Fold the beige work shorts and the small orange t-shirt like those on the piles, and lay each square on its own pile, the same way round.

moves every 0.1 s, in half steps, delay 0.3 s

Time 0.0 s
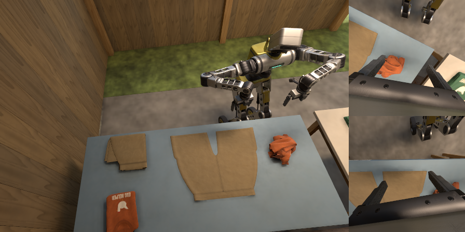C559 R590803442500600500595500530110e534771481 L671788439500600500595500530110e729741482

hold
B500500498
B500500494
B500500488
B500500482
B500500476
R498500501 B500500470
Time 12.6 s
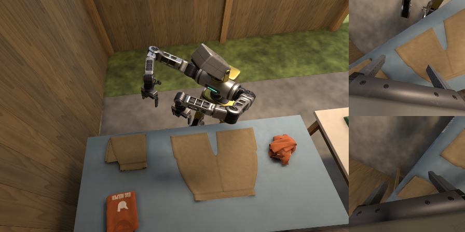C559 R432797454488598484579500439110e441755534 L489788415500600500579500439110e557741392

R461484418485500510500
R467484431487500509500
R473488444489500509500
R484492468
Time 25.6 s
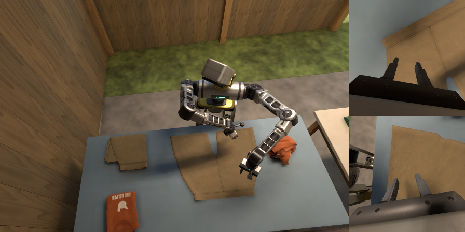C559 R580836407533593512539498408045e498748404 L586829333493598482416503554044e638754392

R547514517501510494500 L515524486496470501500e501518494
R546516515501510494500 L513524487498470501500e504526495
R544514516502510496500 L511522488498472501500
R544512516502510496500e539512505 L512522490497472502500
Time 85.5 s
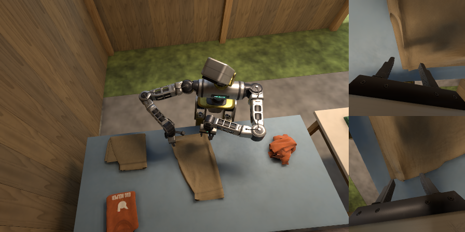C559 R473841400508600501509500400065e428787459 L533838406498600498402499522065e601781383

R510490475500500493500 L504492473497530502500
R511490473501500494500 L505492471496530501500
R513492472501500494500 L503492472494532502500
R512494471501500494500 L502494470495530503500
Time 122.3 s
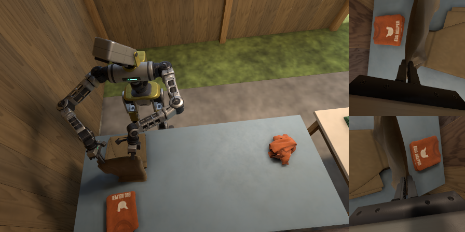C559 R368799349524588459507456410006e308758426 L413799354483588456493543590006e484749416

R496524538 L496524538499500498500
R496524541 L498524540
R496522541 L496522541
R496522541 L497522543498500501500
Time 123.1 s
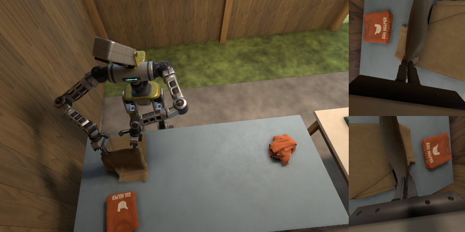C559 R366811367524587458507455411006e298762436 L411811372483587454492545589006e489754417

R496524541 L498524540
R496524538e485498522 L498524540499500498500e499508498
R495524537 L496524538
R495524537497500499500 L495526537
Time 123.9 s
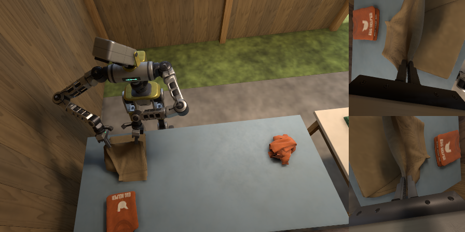C559 R365821383525586456507453412006e291764446 L410821388483587453493547588006e490760418

R496526531497500499500 L496526531
R495526529 L496526531497500499500
R495526529 L498526530
R497526528498500501500 L499526527
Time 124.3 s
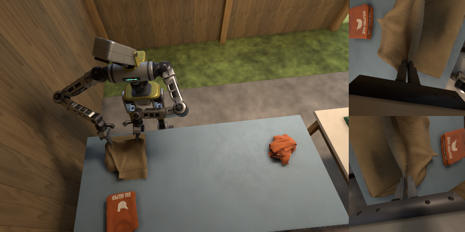C559 R364828392525586455507452413006e289766450 L409828397483586452493548588006e489764419

R498526526 L499526527
R498524526 L498524526
R497522524 L499524524498500501500
R498522523497500499500 L498524523
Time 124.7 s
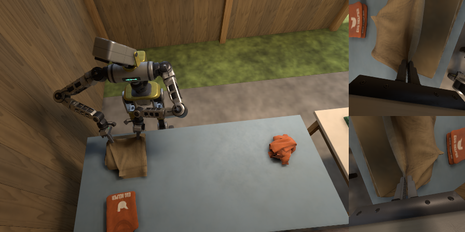C559 R364834398525585454507451413006e288768454 L409834403484585451493549587006e487769419

R499522520 L497520521
R498512511 L499512513499500498500
R498504504
hold
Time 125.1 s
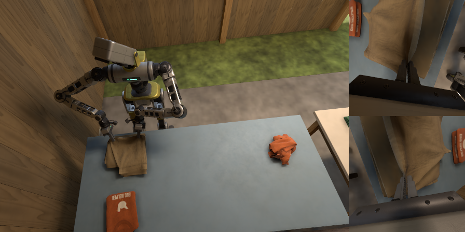C559 R363839403525585453507450414006e287769457 L408839408483585450493550587006e486774421

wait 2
R499502506 L501504504
R498508511 L499508510
R497512514 L497510514
R495512515 L495512515
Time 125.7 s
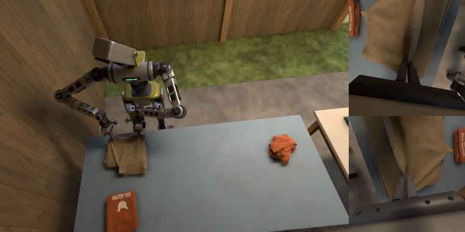C559 R363840404525585453507450414006e287770458 L408840409483585450493550586006e485776421

R495514518 L497514517e490508499
R496514519 L498514518498500501500e491508501
R495514518497500499500 L497514517
R497514517 L497516517
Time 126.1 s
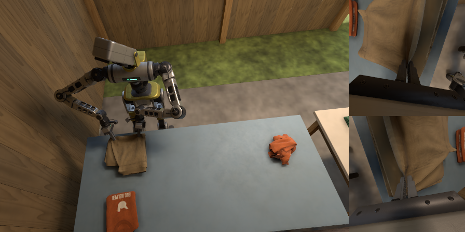C559 R363842407525585453507450414006e287770459 L408842412484585449493550586006e484778421

R499514517e499516517 L497514514499500498500
R497514517e499528532 L497514514
R495512511e500522526 L498512511
R496512508
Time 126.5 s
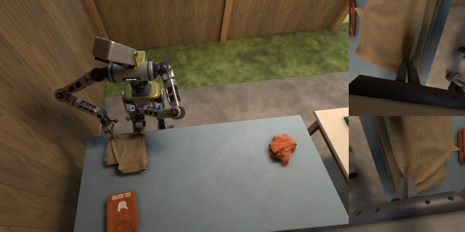C559 R362845410526583451507448415007e286771461 L407845415483584448492551585007e483780422

hold
R496510505
hold
hold
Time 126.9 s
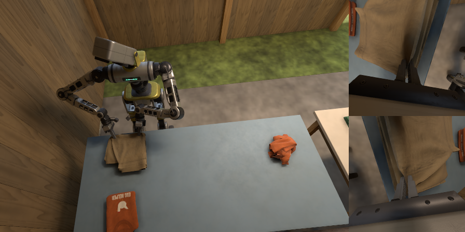C559 R362846411526583450507447416007e286774466 L407846416484583446493553584008e481781422

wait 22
R497508507507502503525 L499508506507500500524
L500506507
R500500500504502499500 L499500503506500501500
R500496500504502499500 L500496500
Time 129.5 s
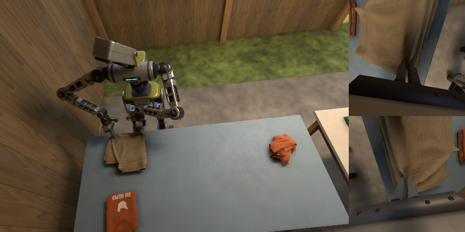C559 R362845411526583450507447416007e286774466 L407846416484583446493553584008e481781422

R499494503 L499494503503502501500
R500494507 L500494507
R499492510 L498494508
R498492511503500501500 L498492511503498501500
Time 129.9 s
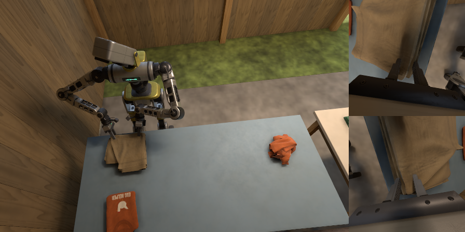C559 R361846413524585453506450413032e286775466 L407846417483585450493550586032e482781422

R497490514504500502500 L498488516
R498486516506500501500 L501486516506500501500
R498482516507500500500 L501482516507502500500
R496478512507500500500 L502480513507500500500
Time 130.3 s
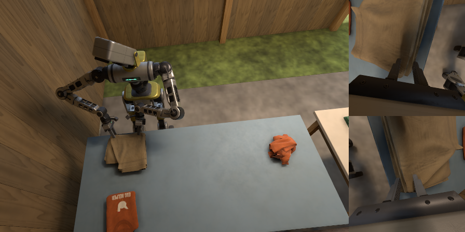C559 R361844415524586454507452413032e285773466 L407844419483586451493548587032e482780422

R496476508507500500500 L501478509507500500500
R496474505507500500500 L503474505507500500500
R496472501508500502500 L506470498508500502500
R498468497511500502500 L507468496511500502500
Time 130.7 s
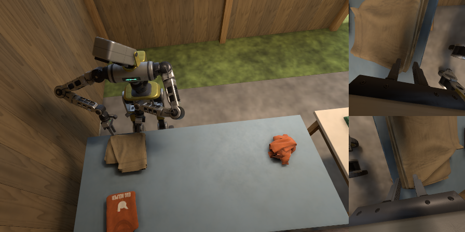C559 R360840418524588459507456410032e284770467 L407840423483588456493544590032e482779421

R497464492511500502500 L507464493513500501500
R495462489510500501500 L508462490512500500500
R494458487512500500500 L508458487510500501500
R495456484512500500500 L510454486510500501500
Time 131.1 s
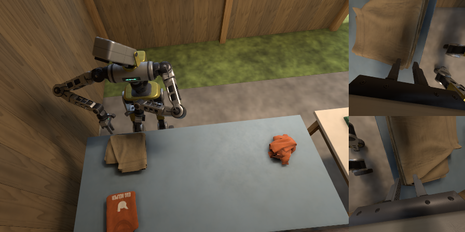C559 R360833418523591465507463407032e283767467 L408833422482591462492537593032e485775421

R495452482510500501500 L511452481510500501500
R496450479511500502500 L512450478510500501500
R495448474511500502500 L512448475510500501500
R496446472510500501500 L513446472510500501500
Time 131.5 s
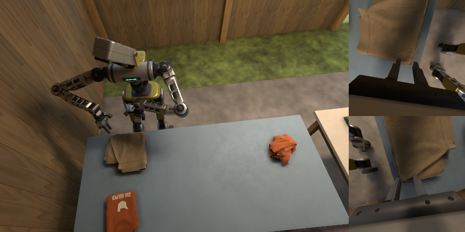C559 R359824415523593472507470405032e283763465 L410824420482593469492530595032e490768420

R496444469510500501500 L515444471510500501500
R496446472508500502500 L515446471508500502500
R498468482 L508468480506500501500
R498490494502500499500 L503490493e500488500
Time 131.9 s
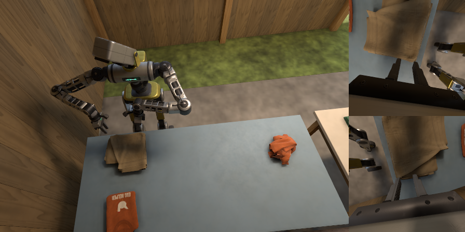C559 R357813410522595479507477403032e284762460 L412813415481595476492523597032e495761420

Le502492499
Re500496500
hold
hold
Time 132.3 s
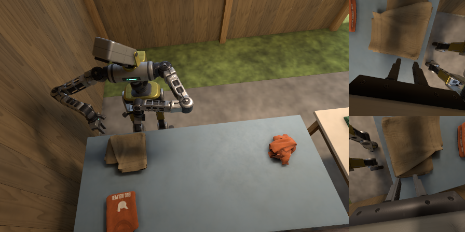C559 R357805406522596484507482402032e286762456 L414805411480596480492518598032e497756421

hold
hold
R502502499
R502504499
hold
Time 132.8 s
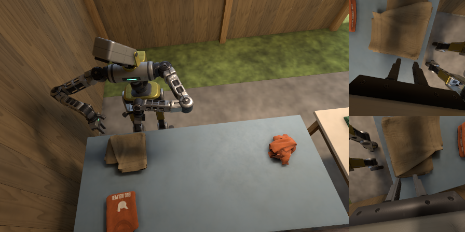C559 R357805406522596484507482402032e286761456 L414805411481596480492518598032e497755421

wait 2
B500500501
B500500506
B500500513
B500500519
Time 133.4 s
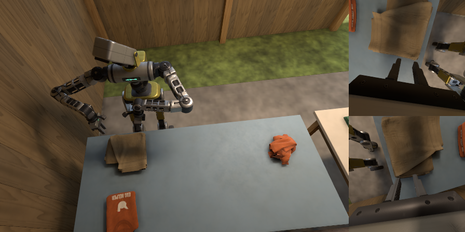C559 R357806406522596484507482402032e286762456 L414805411480596480492518598032e497755421

B501500526
B501500532
B501500538
B501500544
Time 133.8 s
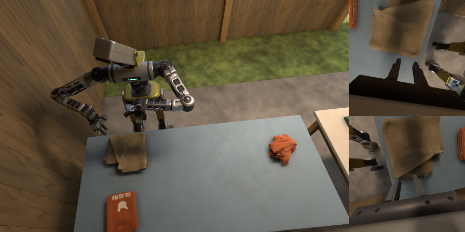C559 R360806404523596484511482402032e287762451 L417805411481596480489518598032e500755424

B501500549
R502500499 L502500499 B501500554
B501500559
B501500564
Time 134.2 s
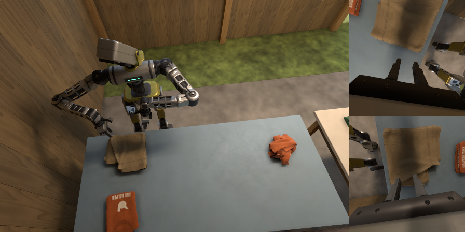C559 R371806399524596487522482404032e294762437 L428805412484596478478518596032e508755434

L501500502 B502500568
B502500572
L500502500500498500500 B502500575
L500500500 B501500577
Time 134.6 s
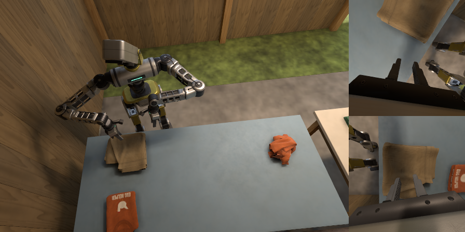C559 R390806393526596492539482410032e307762417 L443805416488596475461518590032e518755453

B502500579
B502500581
R502500499 B502501582
B502501583
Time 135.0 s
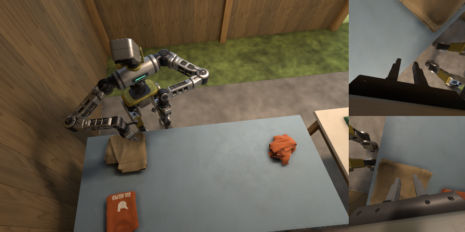C559 R415806390527596498559482421032e328762395 L461805426494596473440518578032e526755478

B502500583
B501500582
B501500581
B502500580
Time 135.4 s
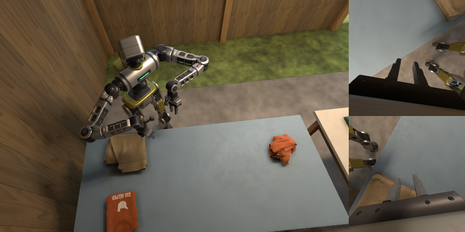C559 R443806395527596505577482438032e358762377 L478805440501596472423518561032e527755508

B502500578
R500500500 B502500576
B502500573
B501500569
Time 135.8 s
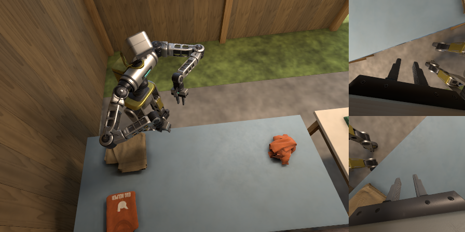C559 R467806406525596512590482460032e390762367 L490805459508596473410519539032e521755536

B501500565
B501500561
B501500556
R499500498 B501500551
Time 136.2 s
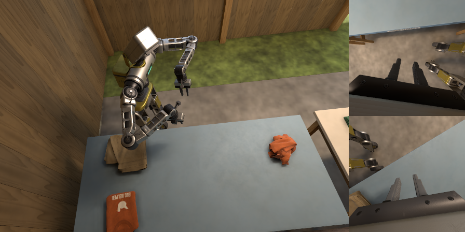C559 R485806419522596516596482478032e420762365 L497805475513596476404518520032e510755560

B501500545
B501500540
B501500534
B501500528
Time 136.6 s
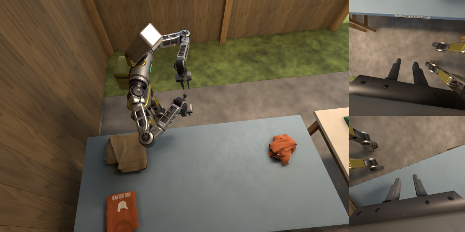C559 R499805435518596520598482498032e443762369 L500805493518596479402518501032e497755576

B501500521
L501500497 B500500515
R499500498 L501500497500502500500 B500500509
B501500503
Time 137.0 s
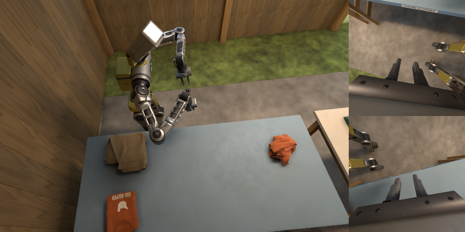C559 R506805445516596522598482509032e457762373 L500805502520596481402518490032e488755585

B505500500
B511500499
B518500500
B524500501
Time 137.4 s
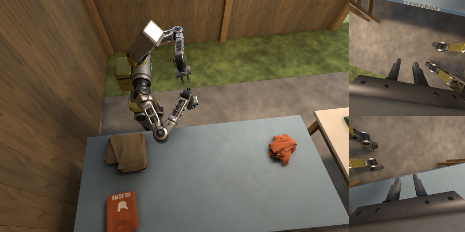C559 R507805447515596523598481512032e461762374 L500805505521596481403519488032e486755587

B530500501
B535500500
B541500500
B546500501
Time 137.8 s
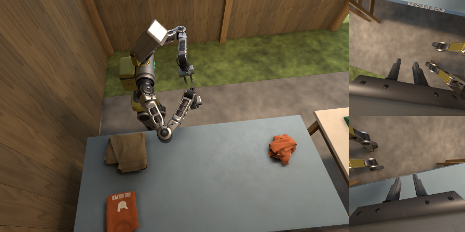C559 R514805448516596523598481512032e468762375 L507805505521596481403519488032e493755588

B551500501
B555500501
B559500501
B562500501
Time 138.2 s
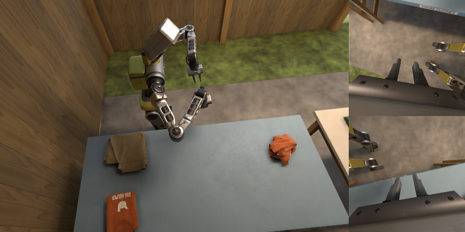C559 R532805449516596523598481512032e486762376 L525805507521596481403519488032e511755589

B565500501
B568500501
B569500501
B570501501
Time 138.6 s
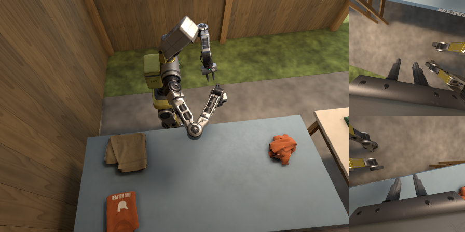C559 R558805452515596523597481512032e512762379 L550805509521596481403519487032e536755591

B571501501
B572500501
B571500501
B570500501
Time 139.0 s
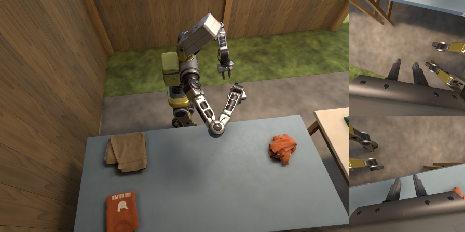C559 R589806455515596523597482513032e543762382 L581805512521596481403518487032e566755595

B568500501
B566500501
B563500501
B560500501
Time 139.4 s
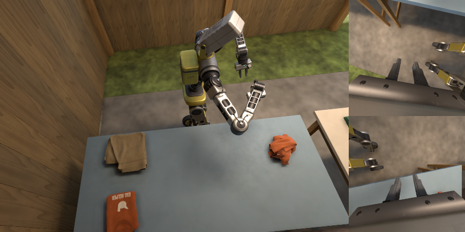C559 R621806458515596523597482513032e575762385 L613805515521596482403518487032e598755598

B556500501
B552500501
B548500501
B543500500
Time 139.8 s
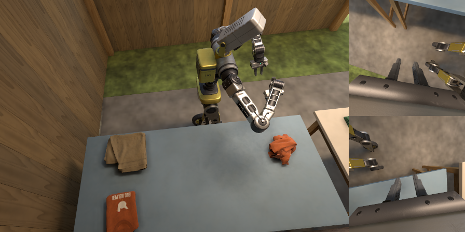C559 R646806461515596523597482513032e604762387 L638805518521596482403518486032e626755601

B537500500
B531500501
B525500501
B519500500
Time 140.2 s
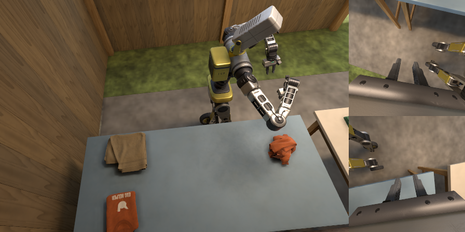C559 R671806464515596523597482513032e625762390 L663805521521596482403518486032e647755603

B513500500
B507500500
B503500498
B501500494
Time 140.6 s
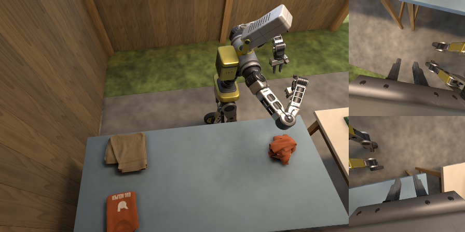C559 R682806465515596523597482514032e637762391 L673805522521596482403518486032e659755604

B501500487
B502500480
B504500474
B505500467
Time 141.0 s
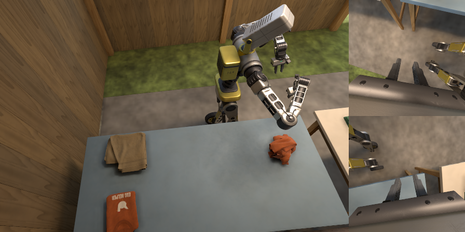C559 R684805464515596523597482513032e638762391 L676805522521596481403518487032e661755604

B506500461
R499500498 L499500498 B506500455
B507499450
R499500498 B508499444
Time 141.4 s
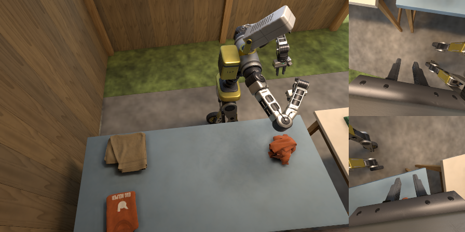C559 R682805457517596522598482505032e630762387 L678805515519596480402518494032e670755598

B508500439
B509500435
L500500500 B509499431
B510499428
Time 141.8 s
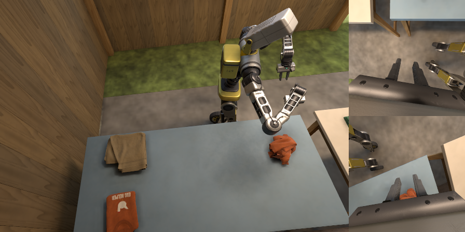C559 R675805443520596519598481490032e613761382 L680805501516596477402518510032e685755584

B510499425
B511499422
B511499419
L499500498 B511500418
